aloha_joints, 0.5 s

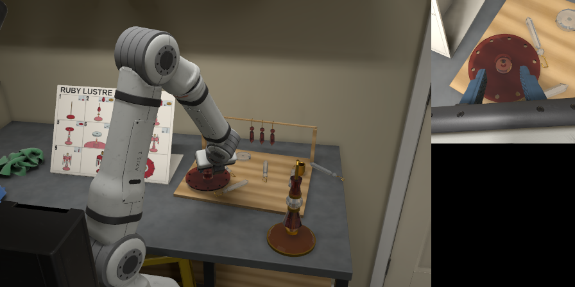R joints 26 17 130 84 33 52, 558 -103 910, 60 31 -74, 46 -89 1, 48. Torso joints 426. Camera -516 -348 1607, 85 18 -49, 20 -98 -2
[0.457, 0.294, 2.262, 1.463, 0.579, 0.913, 0.44, 0.426]

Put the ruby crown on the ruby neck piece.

[0.401, 0.398, 2.227, 1.617, 0.546, 0.787, 0.44, 0.426]
